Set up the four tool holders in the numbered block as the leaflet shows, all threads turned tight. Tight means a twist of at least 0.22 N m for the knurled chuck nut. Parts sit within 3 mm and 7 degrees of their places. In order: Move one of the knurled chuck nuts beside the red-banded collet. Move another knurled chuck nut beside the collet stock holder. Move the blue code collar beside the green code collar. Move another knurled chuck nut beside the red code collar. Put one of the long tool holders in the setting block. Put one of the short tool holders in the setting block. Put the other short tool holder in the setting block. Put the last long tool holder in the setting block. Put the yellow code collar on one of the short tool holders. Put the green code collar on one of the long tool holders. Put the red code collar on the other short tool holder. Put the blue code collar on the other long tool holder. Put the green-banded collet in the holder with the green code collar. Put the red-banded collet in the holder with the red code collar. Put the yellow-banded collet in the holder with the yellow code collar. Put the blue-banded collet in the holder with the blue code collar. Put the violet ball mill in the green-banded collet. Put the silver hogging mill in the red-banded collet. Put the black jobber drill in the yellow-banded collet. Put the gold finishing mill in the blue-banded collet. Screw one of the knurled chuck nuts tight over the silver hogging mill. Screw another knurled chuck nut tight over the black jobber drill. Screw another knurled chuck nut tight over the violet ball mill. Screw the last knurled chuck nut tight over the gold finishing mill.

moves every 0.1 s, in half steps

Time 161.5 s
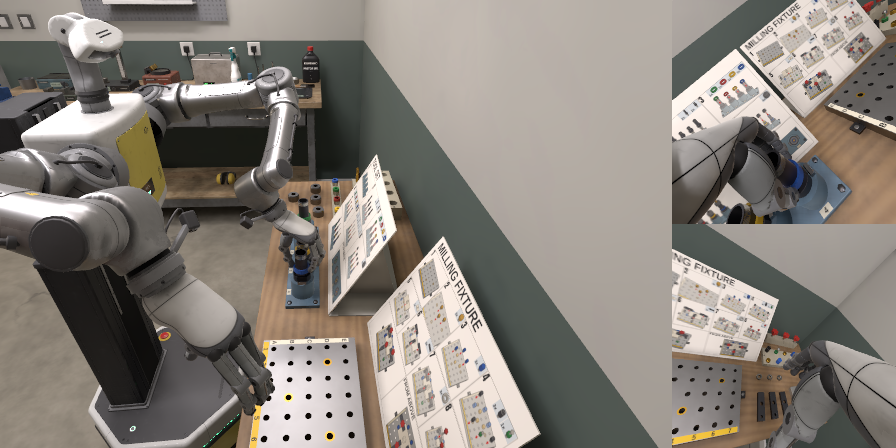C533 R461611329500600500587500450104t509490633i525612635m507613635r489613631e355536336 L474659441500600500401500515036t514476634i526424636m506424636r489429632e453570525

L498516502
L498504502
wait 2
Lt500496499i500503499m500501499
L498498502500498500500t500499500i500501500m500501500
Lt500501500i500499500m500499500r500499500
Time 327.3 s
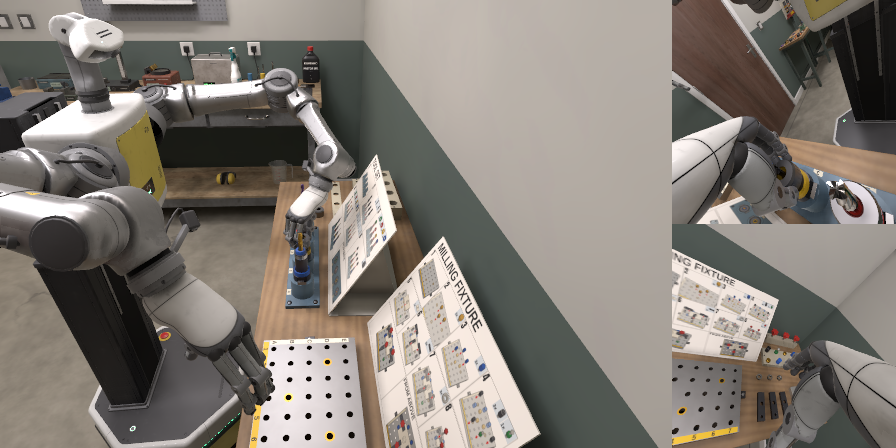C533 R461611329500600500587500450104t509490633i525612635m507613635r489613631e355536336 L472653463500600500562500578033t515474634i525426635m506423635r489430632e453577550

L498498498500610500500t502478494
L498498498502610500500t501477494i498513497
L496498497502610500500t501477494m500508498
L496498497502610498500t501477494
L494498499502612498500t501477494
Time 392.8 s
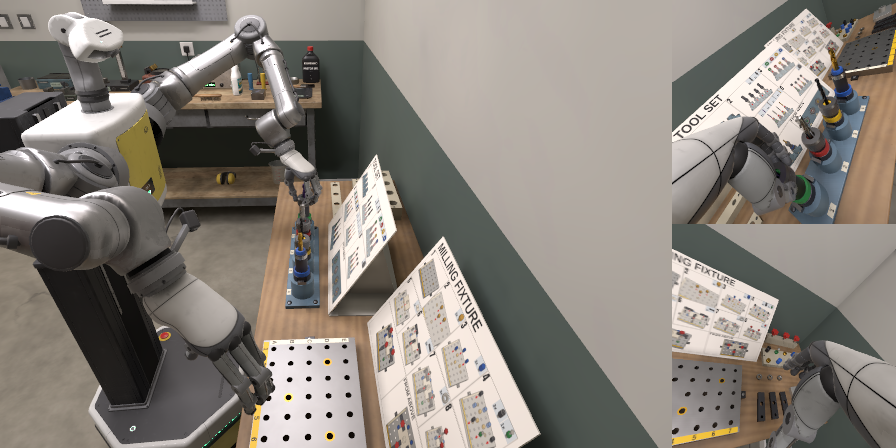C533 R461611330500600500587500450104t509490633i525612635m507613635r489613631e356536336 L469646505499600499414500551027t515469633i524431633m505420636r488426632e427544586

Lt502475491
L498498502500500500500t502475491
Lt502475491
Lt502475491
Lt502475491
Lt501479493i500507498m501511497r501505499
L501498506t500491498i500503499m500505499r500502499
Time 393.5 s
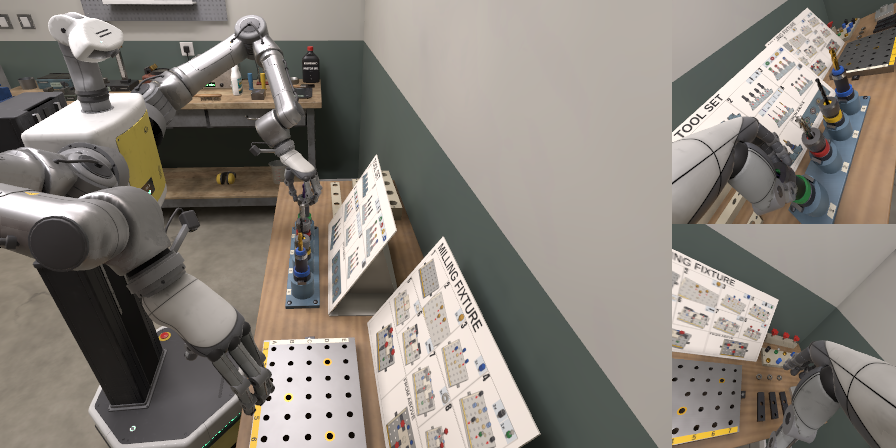C533 R461611329500600500587500450104t509490633i525612635m507613635r489613631e355536336 L469646505499600499413500550027t515469633i524432633m505420636r488426632e427544586

L506498513502504498500t500501500i500499500m499500500r500499500
L507498516m500499500
Li499499500r500499500
L503498509t500499500m500499500
L503496507500498500500t500500499i499500500m500498500r500497500
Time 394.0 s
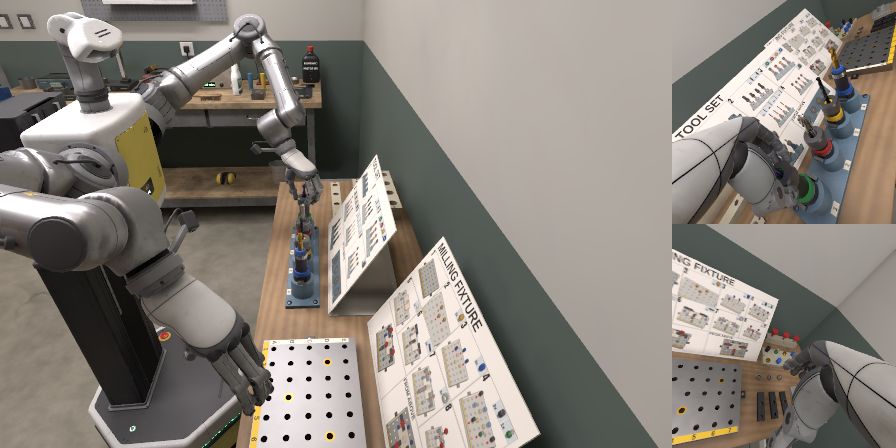C533 R461611329500600500587500450104t509490633i525612635m507613635r489613631e355536336 L470645506500600500414500552034t515474633i525427634m505419636r488425632e427543586

L501482506500478500500t499505500i499495500m500495500r500493500
L501462506500452500500t498510500i499489500m501492499r501489500
L498442502500428500500t498515500i499484500m501491499r501488500e506468465
L496430499502414500500t498512500i500486501m501492499r501490499e512452441
L496434501502424498500t499506501i501493501m501496500
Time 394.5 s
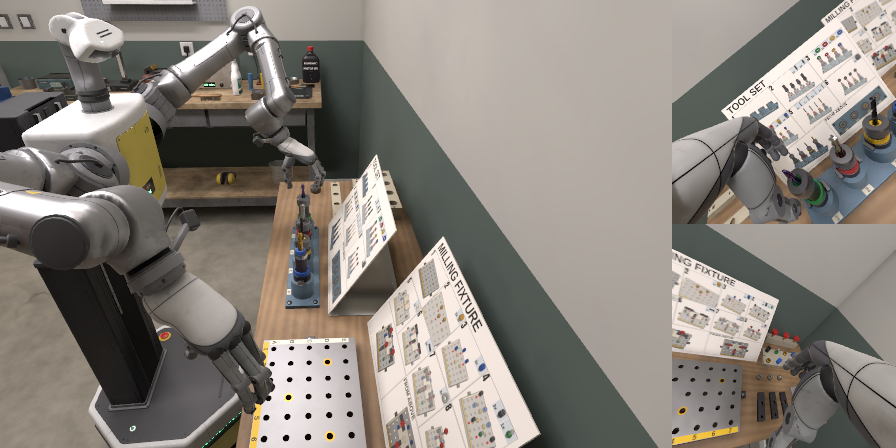C533 R461611330500600500587500450104t509490633i525612635m507613635r489613631e355536336 L470633507499600499400499500065t512489633i524409635m506407635r489410631e427537581

L497452508502448498500m500499500
L498478532502464500500m500502500
L500500559500468500500
L500520581500462500500
L498534593500456500500e493518529
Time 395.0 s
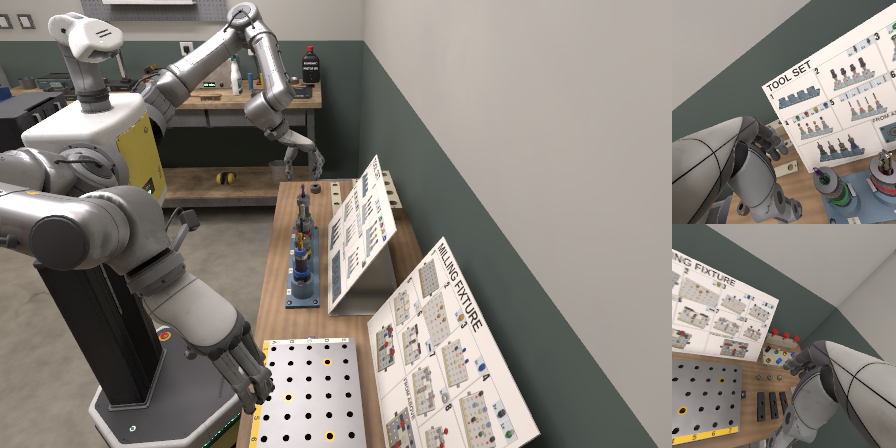C533 R461611330500600500587500450104t509490633i525612635m507613635r489613631e355536336 L470632520500600499407499464064t512489634i525409635m506409635r489408631e425535581

L499542597502454500500e495522528
L499546599502452500500e497528530
L499548599502452500500e497534530
L501548600500452500500e495534530
L501548598500452500500
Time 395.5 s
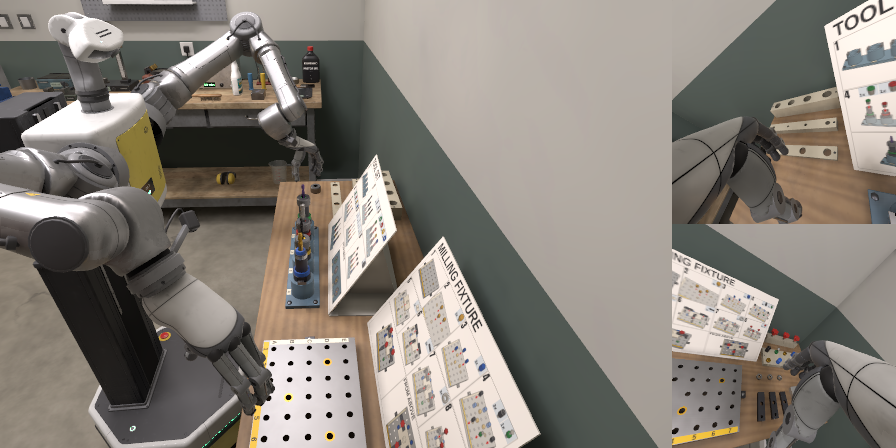C533 R461611329500600500587500450104t509490633i525612635m507613635r489613631e355536336 L471644545500600499430499429064t512489634i525409635m506409635r489408631e423542590

L501548600502452500500
L501548598502452500500
L503546598502452498500
L503546598502452498500
L503548598500452500500e499536518
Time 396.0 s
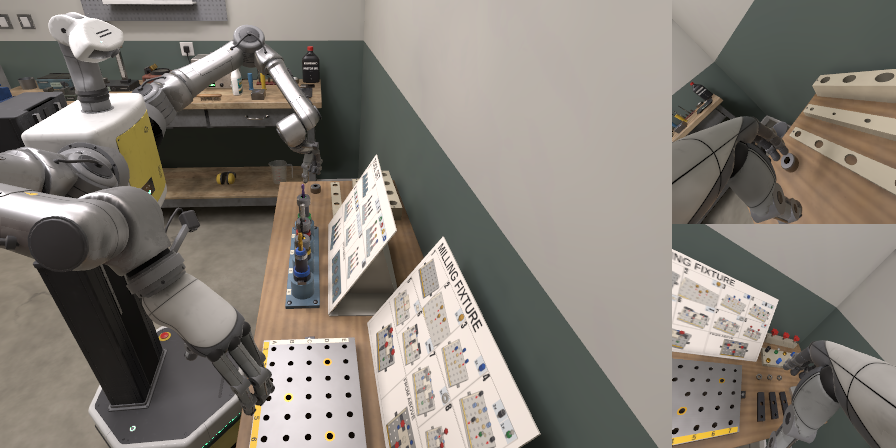C533 R461611329500600500587500450104t509490633i525612635m507613635r489613631e355536336 L473657570500600500467500405064t512489634i525409635m506409635r489408631e421552598

L504550594500452500500
L504550590502454498500
L504550570502464498500
L503544543500474500500
L500528520500486500500
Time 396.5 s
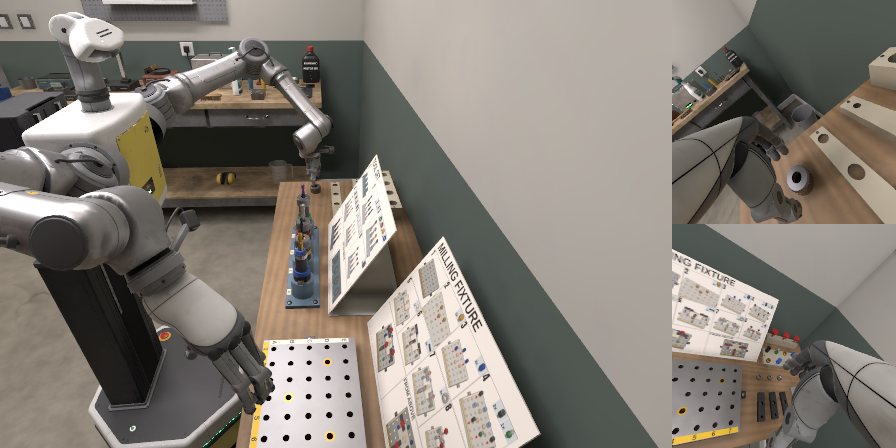C533 R461611330500600500587500450104t509490633i525612635m507613635r489613631e355536336 L474670588499600499500499400064t512489634i525409635m506409635r489408631e422562601

L499510506
hold
L498498500500500498500
hold
Lt500501500i500501500m500501500r500501500
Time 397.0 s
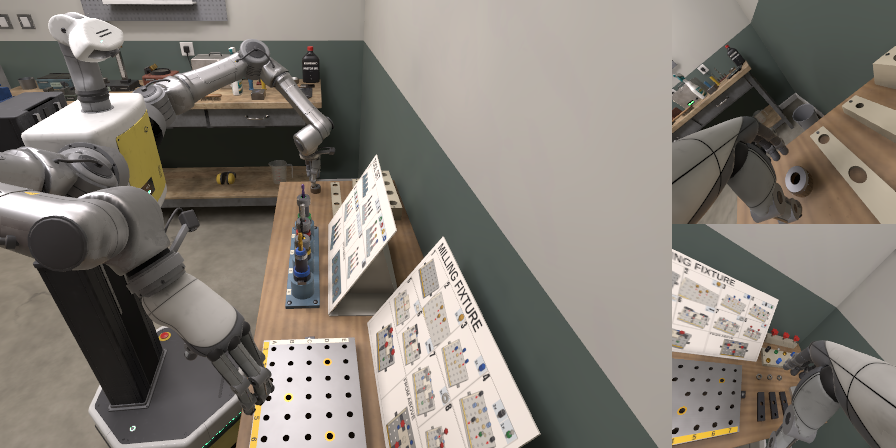C533 R461611329500600500587500450104t509490633i525612635m507613635r489613631e355536336 L474670588500600500501500400064t512489634i525409635m506409635r489408631e422563601

L498512502t500497500i500504500m500505500r500505500
L500528502t501494500i500508500m500508500r500508500
L500536502t502491500i500510500m500510500r500510500
L500534502t502490500i500511500m500510500r500511500
L498522502t502490500i500511500m500511500r500511500
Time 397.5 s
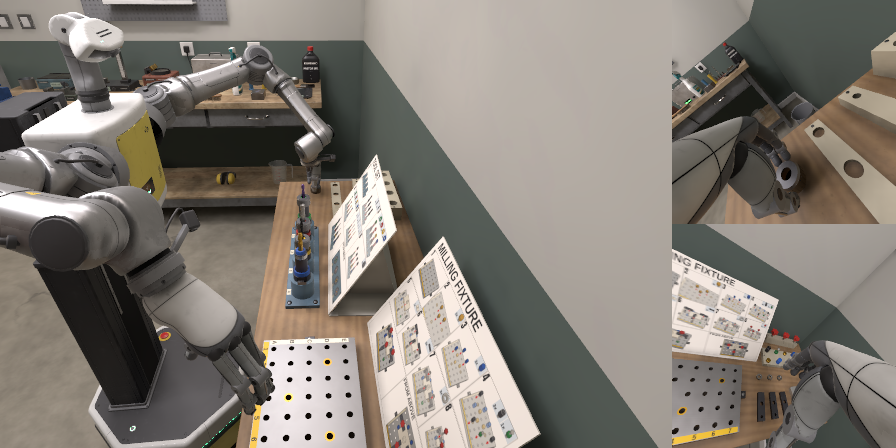C533 R461611330500600500587500450104t509490633i525612635m507613635r489613631e355536336 L475677588500600500501500400045t513481634i525420636m506420635r489419631e424567600

L496512499t502490500i500505500m500505500r500506500
L498504500t501495500i500500499m500505500r500504500
Lt500495499i499504499m500502499r500505500
Lt501487496i499510498m500505498
Lt501483496i499513498m500505498
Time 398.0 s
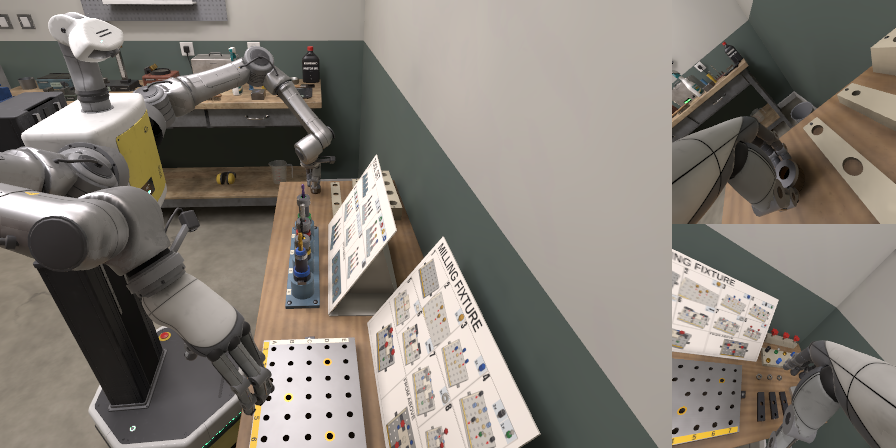C533 R461611329500600500587500450104t509490633i525612635m507613635r489613631e355536336 L474679588500600500501500400035t514476634i525425635m506425635r489430631e425568600

L498498502t501485496i499510498
L499478494500496500500t501483496i499511498m500506499r500501500
L500450486500490500500t501482496
L502426464500482500500t501482496i499512497
L504414442500474500500t501481496i498513497e518460469
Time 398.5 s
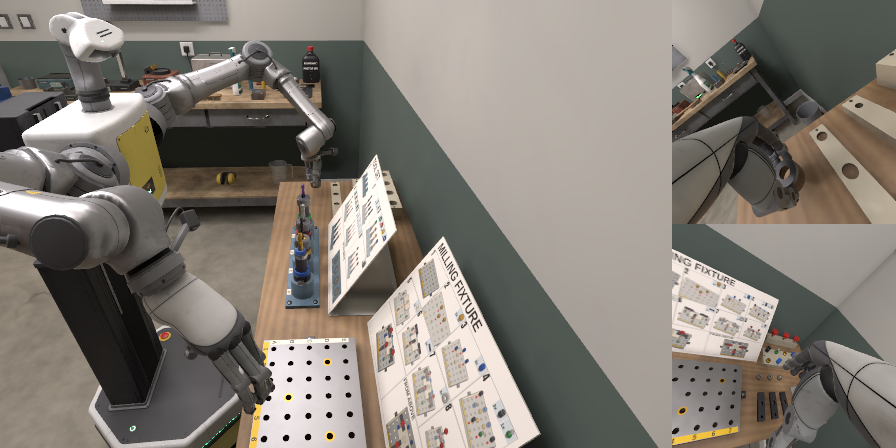C533 R461611330500600500587500450104t509490633i525612635m507613635r489613631e355536336 L475668583500600500510500401034t514475634i526425636m506426636r489431631e425564599

L506416422500470500500t501479494i498514496m500507497
L507420414500468500500t502478494
L506428410500468502500t501478494
L506432408500468502500t501478494
L505436403500468500500t501478494
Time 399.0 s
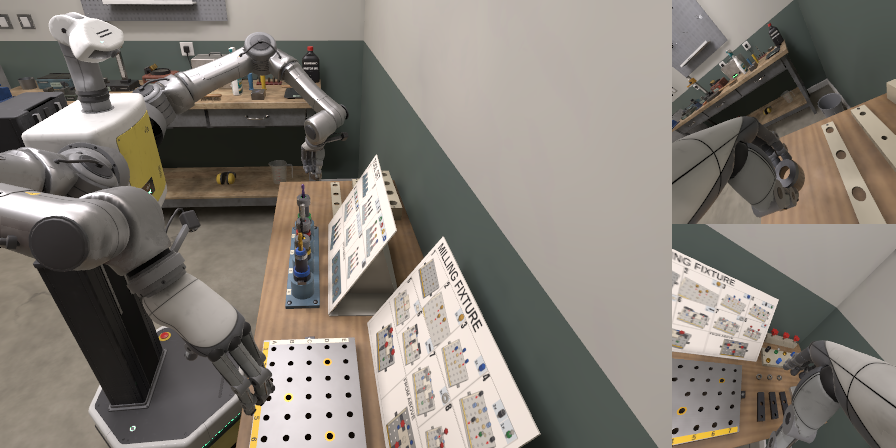C533 R461611329500600500587500450104t509490633i525612635m507613635r489613631e355536336 L477648560501600501538500407034t514475634i525425636m506426635r489431631e432556587

L505440401498468500500t501478494
L503442401498468500500t501478494e536486435
L504446399500468502500t501478494e535486431
L502448397500470502500t501478494e535492429
L500452396498470500500t501478494e530480422
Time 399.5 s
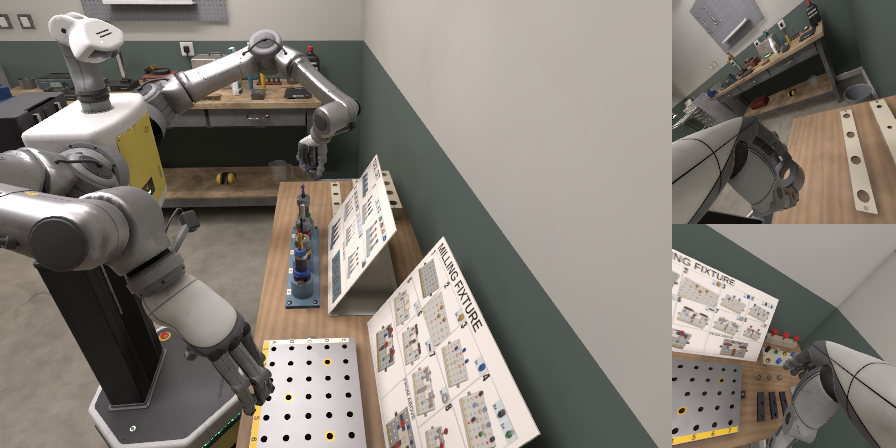C533 R461611329500600500587500450104t509490633i525612635m507613635r489613631e355536336 L478634533500600501562501422034t514475634i525425636m506426635r489431631e440552571

L500454396498468500500t501478494e525476417
L500458394498468500500t501478494
L500462394498470500500t501478494
L498464394500470500500t501478494
L497466392500468500500t501478494
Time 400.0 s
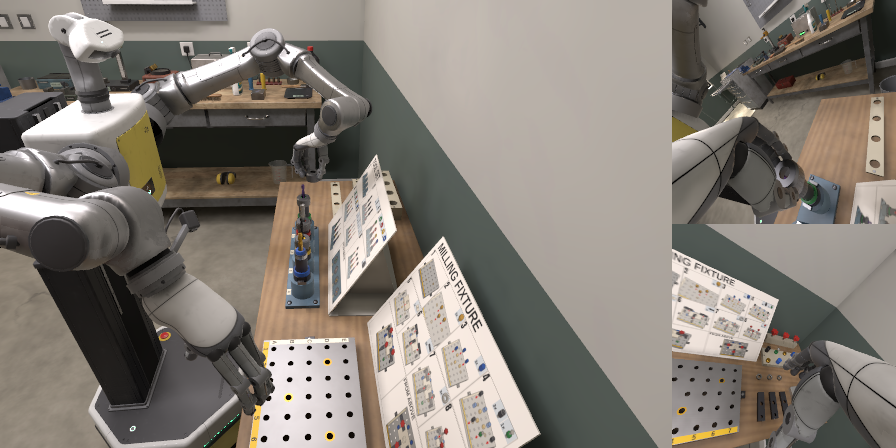C533 R461611329500600500587500450104t509490633i525612635m507613635r489613631e355536336 L478624505500600501582501442034t514475634i525425636m506426635r489431631e446549551

L497470390498468500500t501478494
L495474389498468498500t501478494e514510419
L493480389498470498500t501478494e511512417
L493484389498470498500t501478494e509518416
L493488389498468500500t501478494e506526418
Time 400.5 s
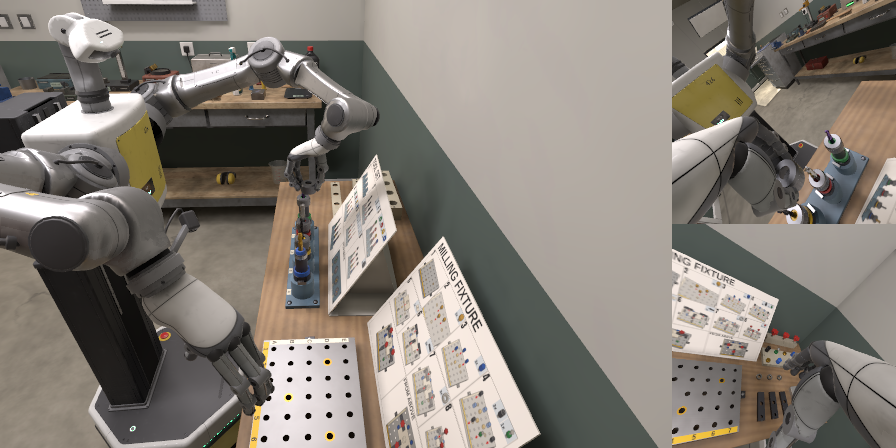C533 R461611329500600500587500450104t509490633i525612635m507613635r489613631e355536336 L477618476500600501595500467034t514475634i525425636m506426635r489431631e449552530

L491492389498468500500t501478494
L489498388498468498500t501478494
L489508390498470498500t501478494
L488518394498470498500t501478494
L489528415498476500500t501478494i498515496
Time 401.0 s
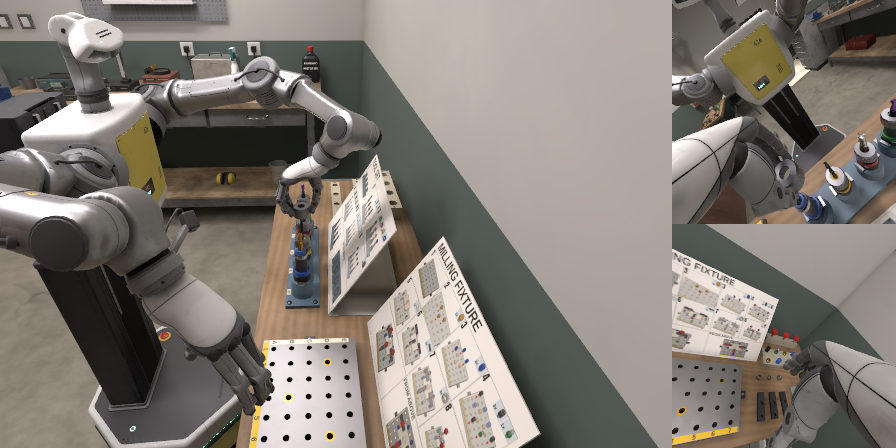C533 R461611329500600500587500450104t509490633i525612635m507613635r489613631e355536336 L475620449500600502600501492034t514475634i525425636m506426635r489431631e449561509

L492534444498482500500t501478494
L495526473496490497500t501478494
Lt501478494
Lt500478494
Lt500478494
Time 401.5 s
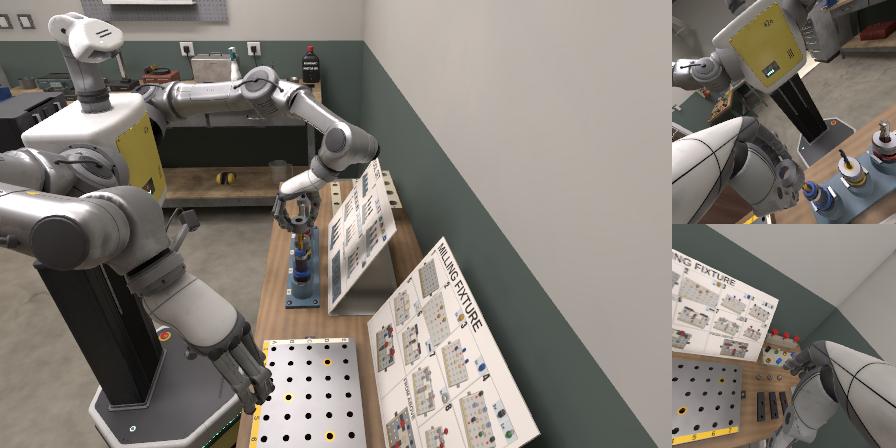C533 R461611330500600500587500450104t509490633i525612635m507613635r489613631e355536337 L474625441500600500600500501034t514475634i525425636m506426635r489431631e449566504

Lt500478494
Lt500478494
Lt500478494
L497500506t500478494
Lt500478494
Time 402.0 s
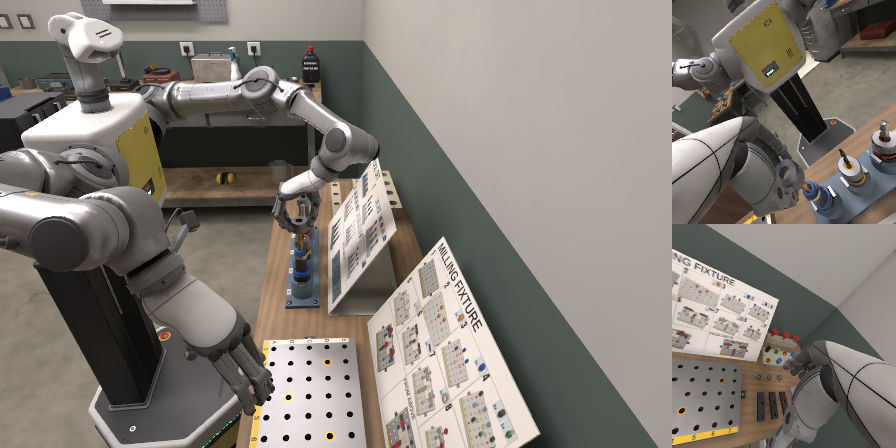C533 R461611329500600500587500450104t509490633i525612635m507613635r489613631e355536336 L474625441500600500600500501034t514475634i525425636m506426635r489431631e449566504

Lt500478494
Lt500478494
Lt500478494
L496502501t500478494
L496516499t500478494
L496530499t500478494
L496536501t500478494
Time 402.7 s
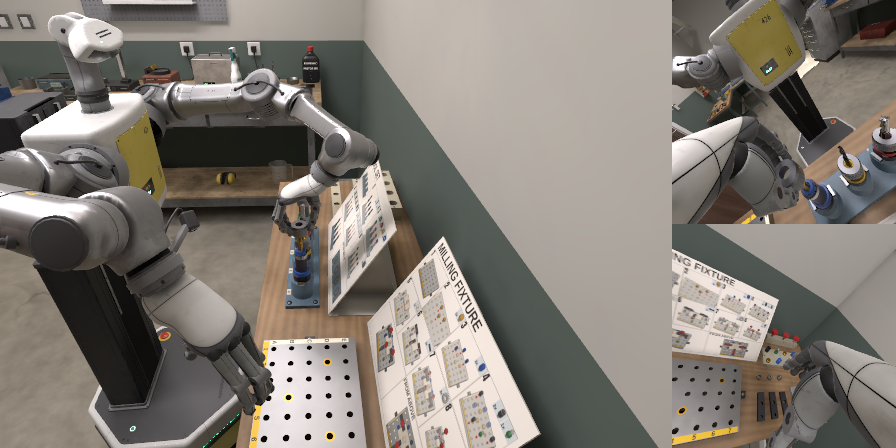C533 R461611329500600500587500450104t509490633i525612635m507613635r489613631e355536336 L474629441500600500600500501034t514475634i525425636m506426635r489431631e449568504

L497536504t500478494
L497538504t500478494
L496542501t500478494
L496548501500500500500t500478494
L496544501t500478494
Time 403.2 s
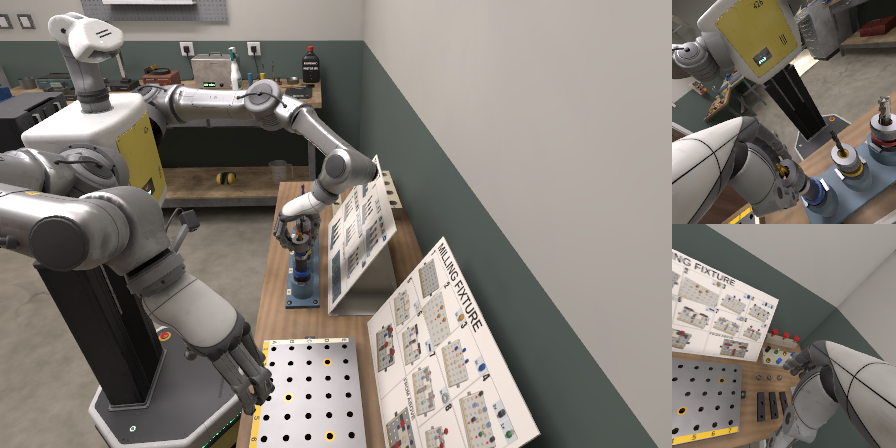C533 R461611329500600500587500450104t509490633i525612635m507613635r489613631e355536337 L474640441500600500600500501034t514475634i525425636m506426635r489431631e450574503

L497530504t500478494
L497512504t499478494
Lt499478494
Lt499478494
Lt499478494i499514496
Lt499478494
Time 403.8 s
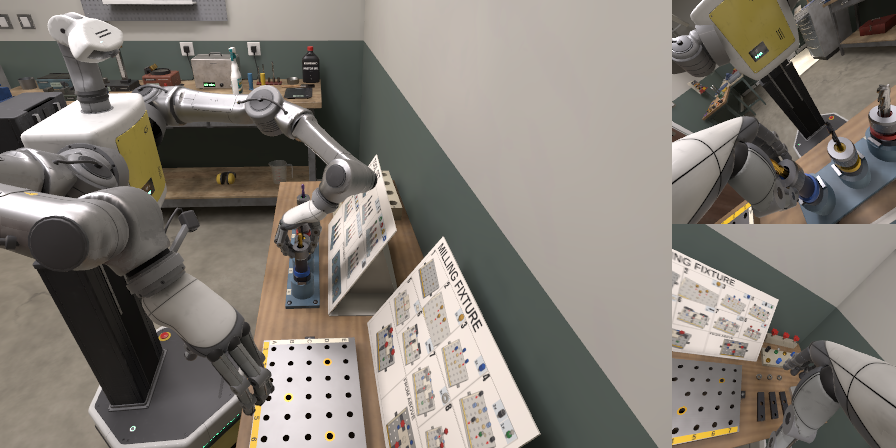C533 R461611329500600500587500450104t509490633i525612635m507613635r489613631e355536336 L474644441500600500600500501033t514475634i525425635m506426635r489431631e450577503

Lt499478494
Lt499478494e500516498
Lt499478494e502530500
Lt499478494e502536500
L495500503500510500500t499478494
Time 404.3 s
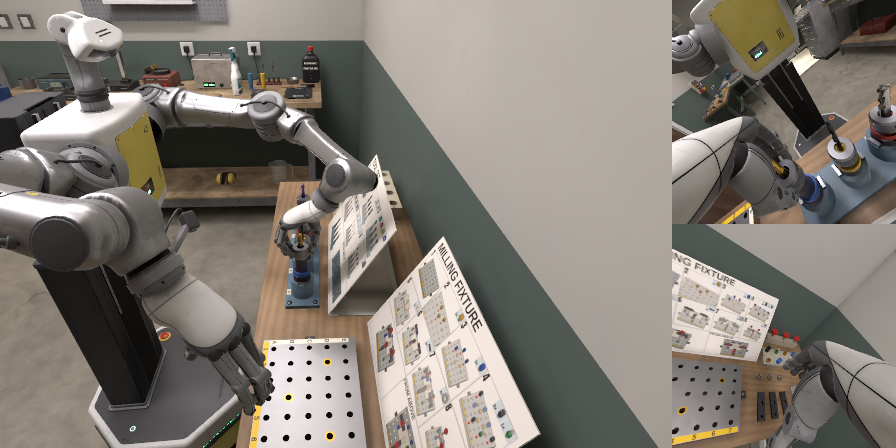C533 R461611329500600500587500450104t509490633i525612635m507613635r489613631e355535336 L474644441500600500600500500033t514476634i526426635m506426635r489431631e450581504

L497500504500550500500t499478495m500506499
L498500502500582500500t499478495
L496500501502562498500t499478494
L496500501502526498500t499478494
Lt499478494
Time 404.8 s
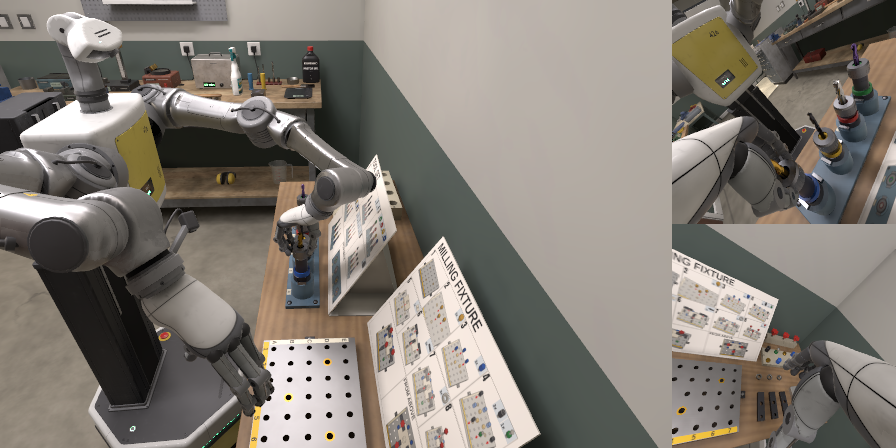C533 R461611329500600500587500450104t509490633i525612635m507613635r489613631e355536336 L474644441500600500592500460033t514475634i526425635m506426635r489431631e446581493

Lt499478494
Lt499478494
Lt499478494
Lt499478494
L495500507t499478494 B501498500
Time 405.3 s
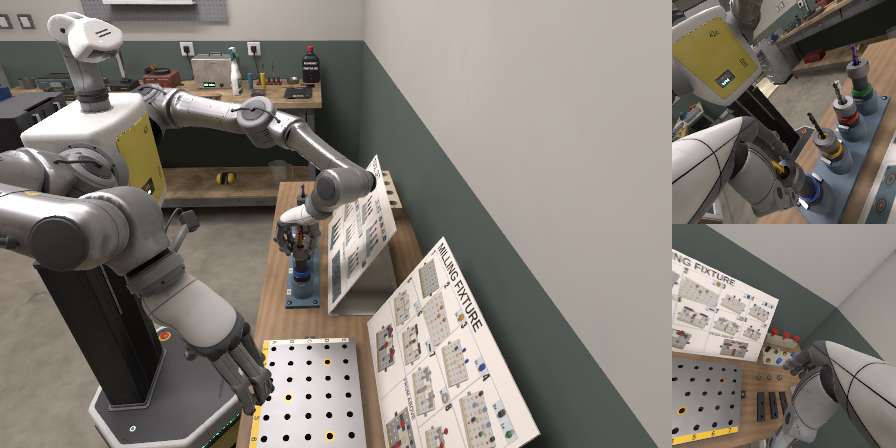C533 R461611329500600500587500450104t509490633i525612635m507613635r489613631e355536336 L474644441500600500592500460033t514475634i526425635m506426635r489431631e446581493

L492500513t499478494 B502496500
L489500518t499477494 B503493500
L486500522t499477494e511498528 B504490500
L485500528t499477494 B505488500
L483500529t499477494 B505487500
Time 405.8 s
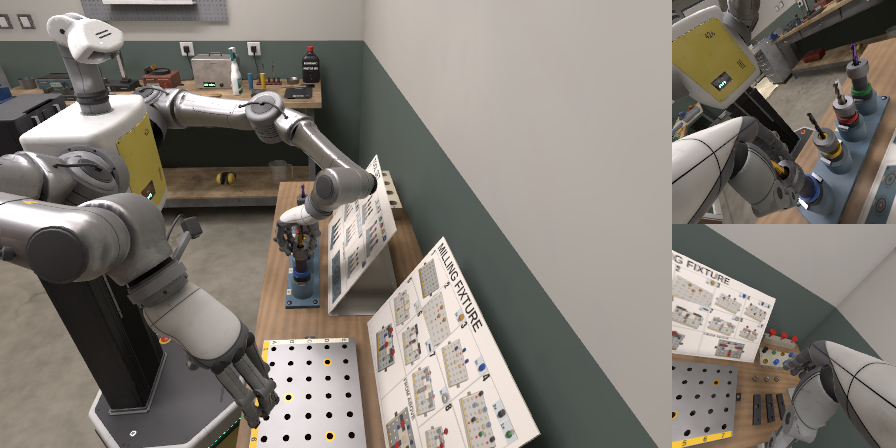C533 R464611325500600500587500450104t509490633i525612635m507613635r489613631e357536333 L474644441500600500592500460033t514476634i526426635m506426635r489431631e451579496

L482500531t499478494 B506487500
L483500529t499477494 B506487500
L485500528t499477494 B505487500
L487500526t499478494 B504489500
L488500520t499478494 B503491500
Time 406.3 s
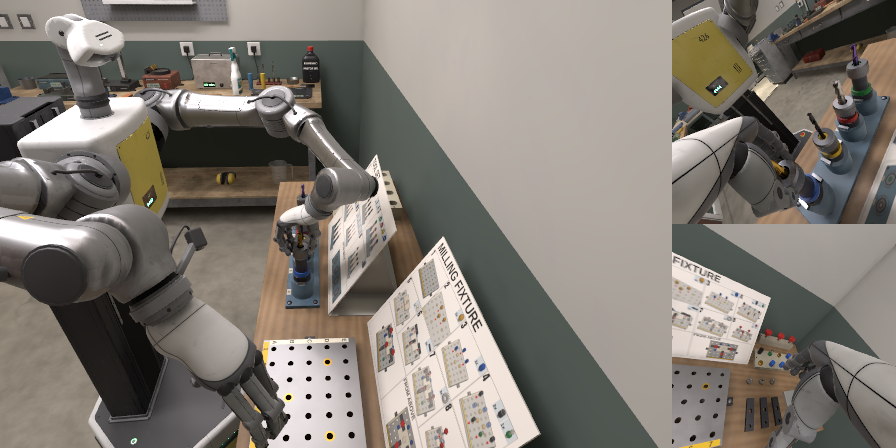C533 R467611319500600500587500450104t509490633i525612635m507613635r489613631e361536326 L474644441500600500592500460033t514476634i526426635m506426635r489431631e457576499

L491500517t499478494 B503494500
Lt499478494
Lt499478494
Lt499478495
Lt499478495
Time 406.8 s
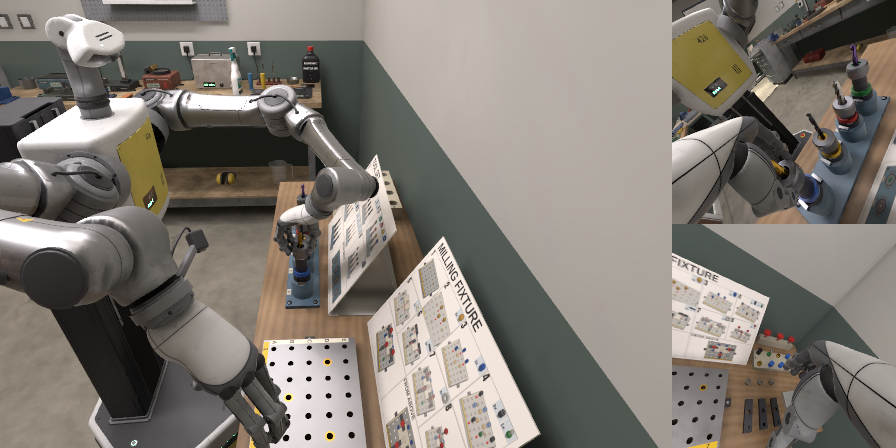C533 R468611318500600500587500450104t509490633i525612635m507613635r489613631e362536325 L474644441500600500592500460033t514476634i526426635m506426635r489431631e459576500

Lt499478494
Lt499478494m501506498
Lt499478494
Lt499478494
Lt499478494
Lt499478494
Lt499478494
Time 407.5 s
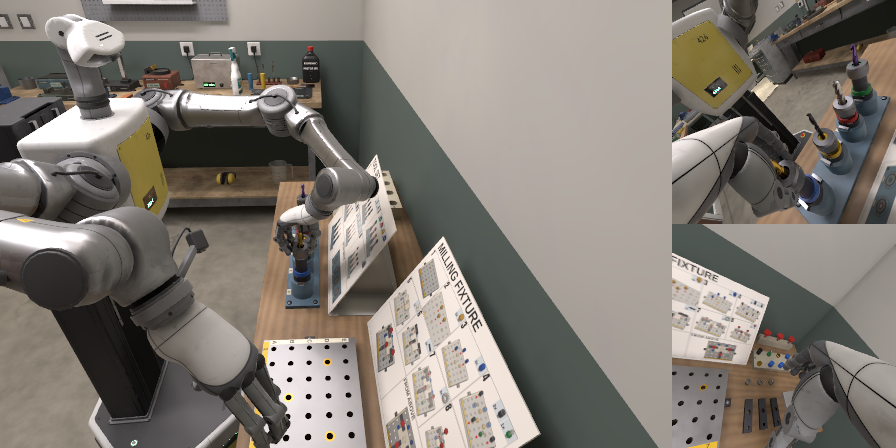C533 R468611318500600500587500450104t509490633i525612635m507613635r489613631e362536325 L474644441500600500592500460033t514476634i526426635m507426635r489431631e458576500

L498498502500512500500t499478494
L498498502500552500500t499478494
L498498500500588500500t499478494e480464440
L498498500500604498500t499478494e476444441
L498498502500608498500t499479495m500507498
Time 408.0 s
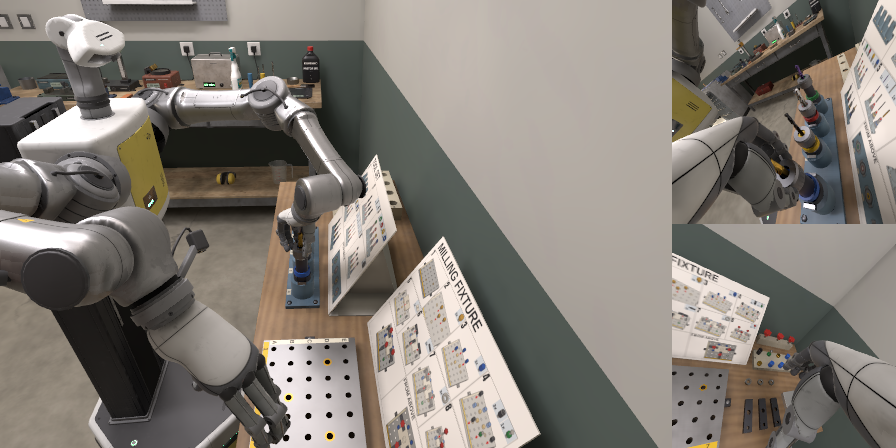C533 R468611318500600500587500450104t509490633i525612635m507613635r489613631e362536325 L474644441500600500552500414033t514475634i526425635m507426635r489431631e455569492

L498498502500608500500t499479495
L498498502500608500500t499478494
L498498502500608498500t499479495
L498498500500608498500t500478495
L498498500500608500500t500478495
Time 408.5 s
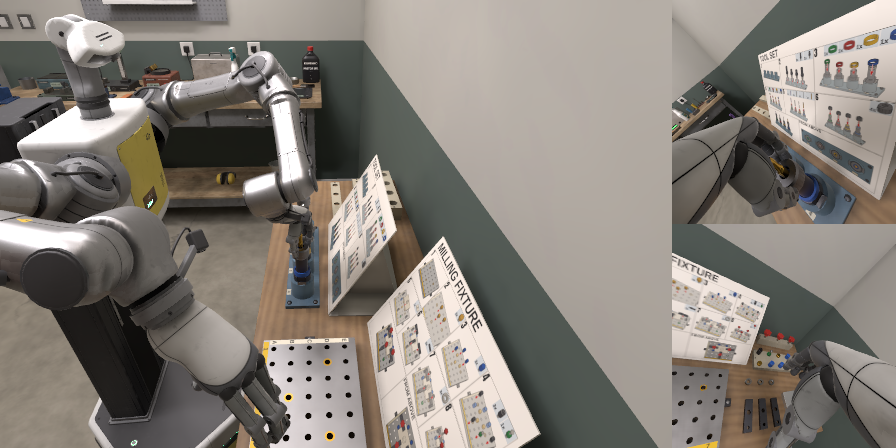C533 R468611318500600500587500450104t509490633i525612635m507613635r489613631e362536325 L474644441500600500458500409033t514475634i526425635m507426635r489431631e452555491

L498498500500606500500t500479495
L498498502500606500500t500479494
L496498501500606500500t500478494
L496498501500606500500t500478494
L496498499498606500500t500479494i497515496
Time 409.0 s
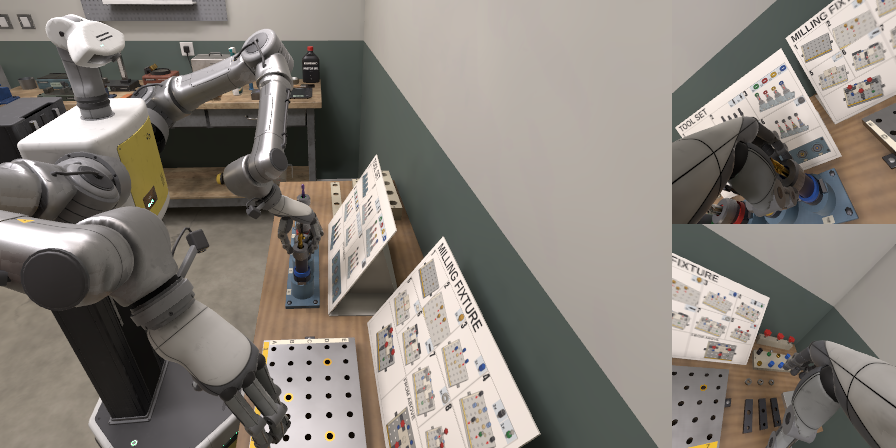C533 R468611318500600500587500450104t509490633i525612635m507613635r489613631e362536325 L474644441500600500401500484033t514475634i526425635m507426635r489431631e452545506

L496498501498606502500t500479494
L496500501500606502500t500479494
L495500503500606500500t500479494
L495500503500602502500t500479495
L495500503498586502500t500479495
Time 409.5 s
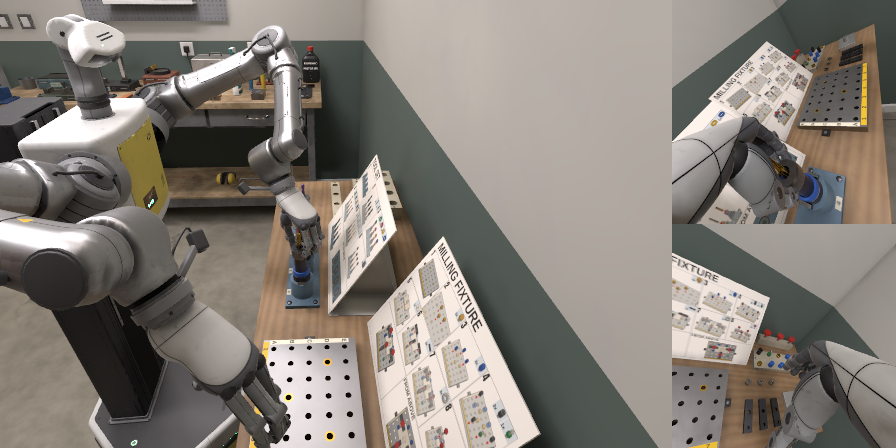C533 R468611318500600500587500450104t509490633i525612635m507613635r489613631e362536325 L474644441500600501424499565034t514475634i525425635m507426635r489431631e452545530

L498500502498570502500t500479495
L500500502498560502500t500478495e514564557
L500500502498540502500t500478494
Lt500478494
Lt500478494
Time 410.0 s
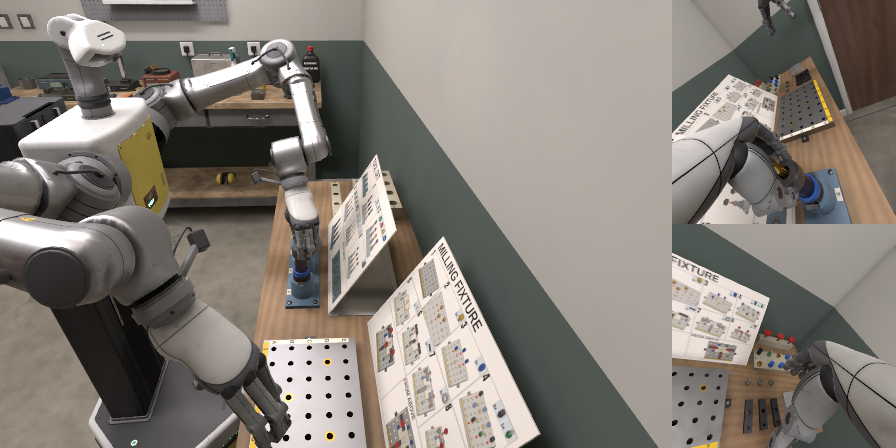C533 R468611318500600500587500450104t509490633i525612635m507613635r489613631e362536325 L474644441500600500459500591034t514475634i525425635m507426635r489431631e454555541

Lt500478494
Lt500478494
Lt500478494
Lt500482496i499512497m500506498
Lt500493499i500505499m500502499
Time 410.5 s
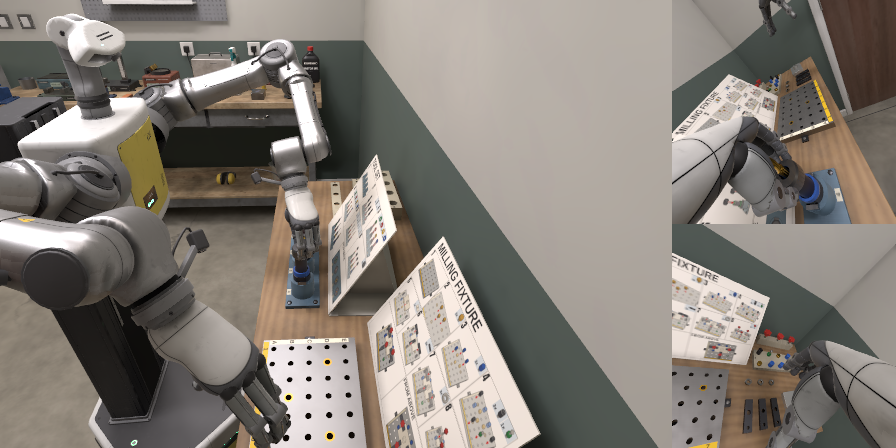C533 R468611318500600500587500450104t509490633i525612635m507613635r489613631e362536325 L474644441500600500459501591034t514475634i525425635m507426635r489431631e454555541

L498500502502498502500t500501500i500499500m500499500
L498500502502496502500r500499500
L498500502500496500500t500501500i499499500m500499500r500498500
L498498502498490498500m500499500
L496498501500480500500t500502500i500498500m500497500r500497500
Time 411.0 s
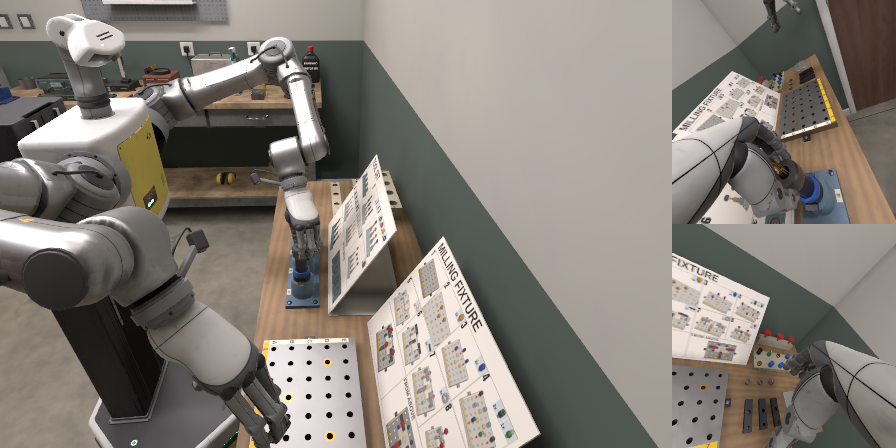C533 R468611318500600500587500450104t509490633i525612635m507613635r489613631e362536325 L474644441500600500455500589038t514478634i524423635m507424635r489430631e454553540

L496500501502460500500t499506500i500494500m500493500r500492500e495464460
L496500501502440500500t499505500m500494500r500489500
L498496500500430498500t500502500r500490500
L498496502500414498500
L500496502500398498500
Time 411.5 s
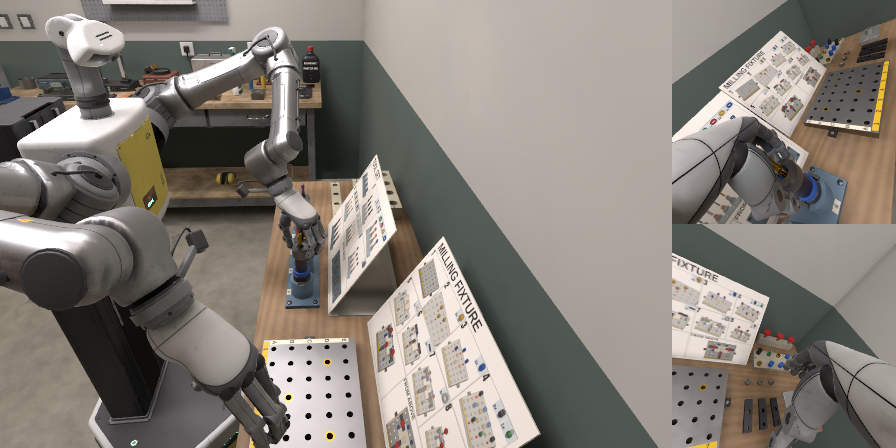C533 R468611318500600500587500450104t509490633i525612635m507613635r489613631e362536325 L474645441499600500411499545048t513482634i524417635m507417635r489417631e453546528

L500496500500388498500e500496396
L498498500502384498500
L498498502502384498500
L498498502502384498500
L497498504502384500500
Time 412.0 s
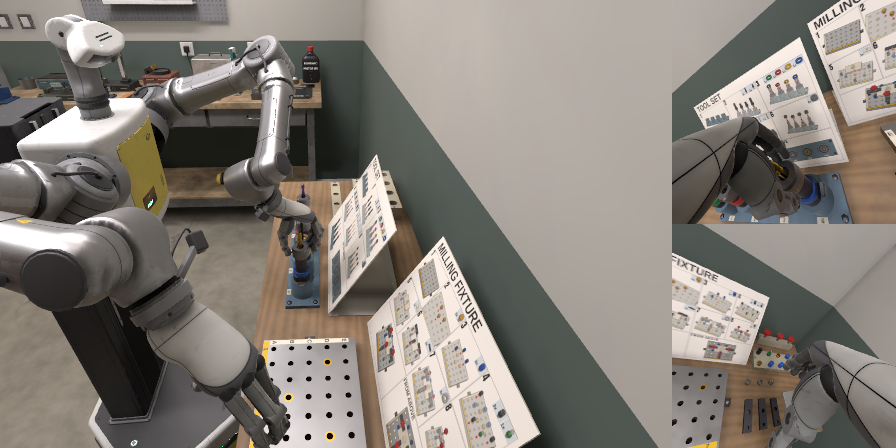C533 R468611318500600500587500450104t509490633i525612635m507613635r489613631e362536325 L474644441500600499411500455048t513482634i524417635m507417635r489417631e453548504

L495500503502384500500
L496500501502386500500
L496500501502384500500
L496500501500386502500
L496500501500386502500e505550474
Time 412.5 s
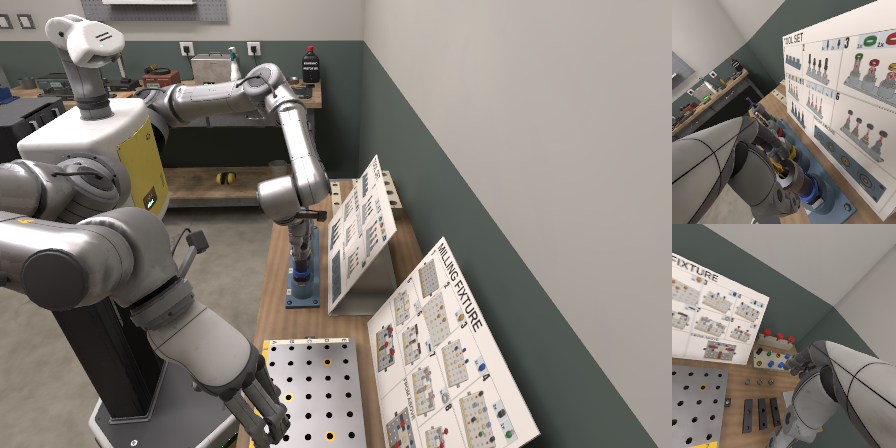C533 R468611318500600500587500450104t509490633i525612635m507613635r489613631e362536325 L474644441500600500504500400048t513482634i524417635m507417635r489417631e454562491

L497500504500386500500
L498498502500386500500
L498500502498384500500
L497500504498384500500
L497500504498386500500
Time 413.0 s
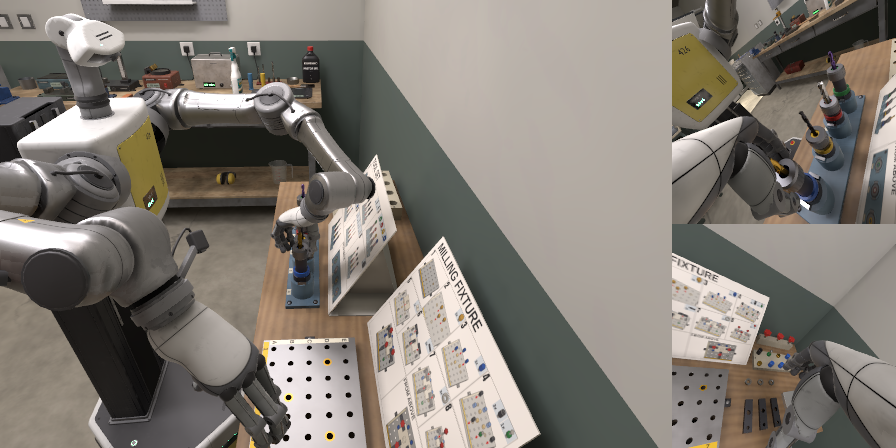C533 R468611318500600500587500450104t509490633i525612635m507613635r489613631e362535325 L474644441501600501583500444048t513482634i524417635m507417635r489417631e457573496

L497498504498386502500
L498498502496384501500e516512594
L497498504496384499500
L497498504498386500500
L497498504496384499500
